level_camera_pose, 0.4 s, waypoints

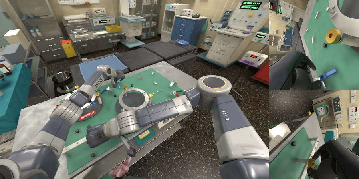R -172 494 200, -31 82 48, -83 0 -56, 11, tips 15 29 124, 15 65 125, 7 44 63, -10 41 57, -22 42 51. L -133 522 663, -26 86 44, -86 0 -51, 16, tips 15 -25 124, 15 -69 126, 7 -43 74, -10 -40 66, -21 -39 60. Base. Camera 606, 0 68 73, 100 0 0
R457623300469582548417500444011t500500500i500500500m500500500r500500500l500500500 L467630416474586544414500449016t500500500i500500500m500500500r500500500l500500500 B500500500

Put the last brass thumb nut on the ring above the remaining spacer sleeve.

R473617325497582557400500494000t501512497i501488497r500501499l500501499 L467631416474586544414500449017t500501500i500499500m500500501l501500500
